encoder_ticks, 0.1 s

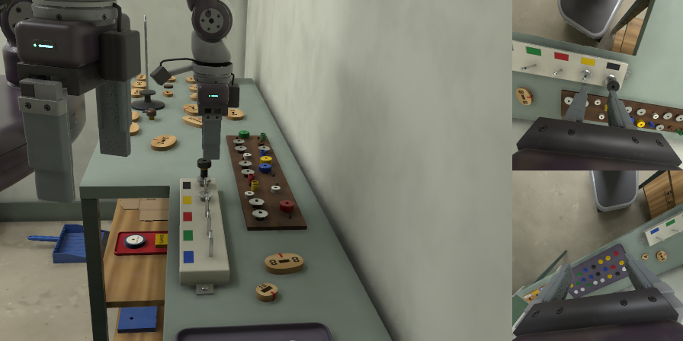R joints 5 -2 13 117 0 52 -5, 352 -216 264, 0 0 -100, 0 100 0, 94. L joints 10 14 23 125 1 18 9, 334 237 114, 0 0 -100, -33 94 0, 37. Torso joints 679. Base. Camera 572 -602 442, -17 91 -39, 98 20 5
2108,2029,2196,3382,2049,2634,1988,94,2164,2203,2308,3471,2054,2258,2146,37,679,0,0,2048

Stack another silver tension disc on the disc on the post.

2108,2028,2196,3382,2048,2634,1988,94,2283,2214,2296,3446,2046,2286,2034,37,679,0,0,2048
